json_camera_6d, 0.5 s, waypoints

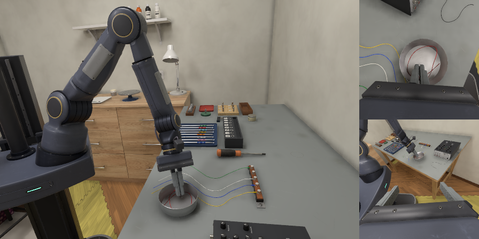R -422 136 277, 68 31 66, 57 34 -75, 110. L 1 228 661, 18 97 -14, -97 15 -22, 2. Camera 465, -7 -94 -34
{"right": {"position": [-0.422, 0.136, 0.277], "rotation": [0.461, -0.886, -0.056, 0.570, 0.344, -0.746], "gripper": 0.110}, "left": {"position": [0.001, 0.228, 0.661], "rotation": [0.190, -0.173, -0.966, -0.965, 0.148, -0.216], "gripper": 0.002}}

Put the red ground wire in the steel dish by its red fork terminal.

{"right": {"position": [-0.422, 0.136, 0.277], "rotation": [0.460, -0.886, -0.056, 0.570, 0.343, -0.746], "gripper": 0.110}, "left": {"position": [0.000, 0.231, 0.663], "rotation": [0.198, -0.173, -0.965, -0.963, 0.151, -0.225], "gripper": 0.013}}
